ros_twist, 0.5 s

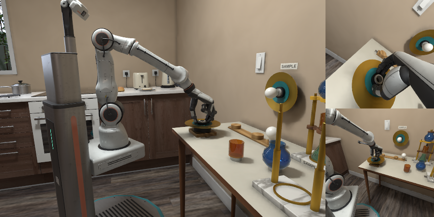R 477 -260 79, 1 0 -100, 87 -49 1, 47, tips 23 34 176, 34 101 177, 9 103 177, -15 61 80, -31 59 73. Base. Camera -428 -929 366, 66 73 -19, 74 -68 -3

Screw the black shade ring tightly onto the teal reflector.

twist: {linear: {x: -0.001, y: -0.002, z: 0.000}, angular: {x: -0.01, y: 0.00, z: -0.58}}
gripper: {position: 0.032}
thumb: {thumb_x: -0.003, thumb_y: -0.002, thumb_z: 0.002}
index: {index_x: -0.001, index_y: -0.002, index_z: 0.000}
middle: {middle_x: -0.001, middle_y: -0.002, middle_z: -0.001}
ring: {ring_x: 0.000, ring_y: 0.000, ring_z: 0.000}
little: {little_x: 0.000, little_y: 0.000, little_z: 0.000}
cmd_vel: {linear: {x: 0.000, y: 0.000}, angular: {z: 0.000}}
